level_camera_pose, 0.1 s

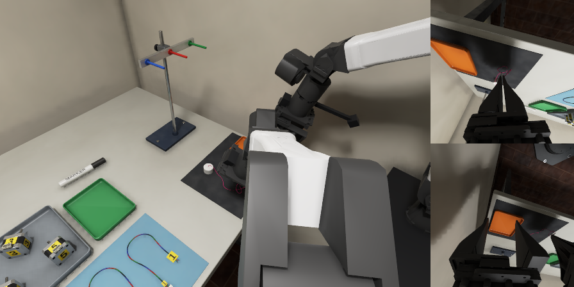R 233 449 514, -22 96 17, -42 7 -91, 56. L 76 497 390, -32 83 46, -41 31 -86, 2. Camera 557, 0 67 74, 100 0 0
R558612378478596517458507409056 L519624347468583546459531414002

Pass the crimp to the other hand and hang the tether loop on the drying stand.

R557610378470593521468511406053 L518624348478582552461542418000
